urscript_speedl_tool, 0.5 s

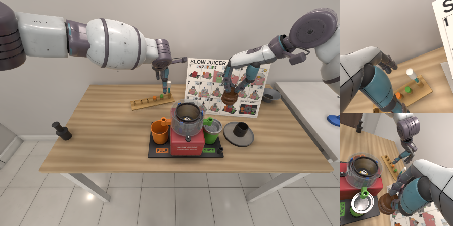R 243 347 444, 0 100 0, -81 0 58, 4, tips 20 44 153, 35 71 155, 8 65 153. L -42 489 665, 0 100 -1, 24 -1 -97, 107, tips 21 6 153, 33 -122 155, 9 -121 155. Base. Head 0 48. Camera 642, 0 74 67, 100 0 0

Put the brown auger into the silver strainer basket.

speedl(in_tool([0.183, 0.149, -0.039, 0.01, 0.00, -0.14]), a=5) # right
rq_move(255) # right
set_thumb([0.002, 0.001, 0.001]) # right
set_index([-0.002, -0.003, 0.000]) # right
set_middle([0.000, 0.000, 0.000]) # right
speedl(in_tool([-0.004, -0.037, 0.124, 0.00, -0.01, -0.17]), a=5) # left
rq_move(26) # left
set_thumb([0.000, 0.000, 0.000]) # left
set_index([0.000, 0.000, 0.000]) # left
set_middle([0.000, 0.000, 0.000]) # left
set_base([0.000, 0.000, 0.000])
set_head([0.00, 0.00])
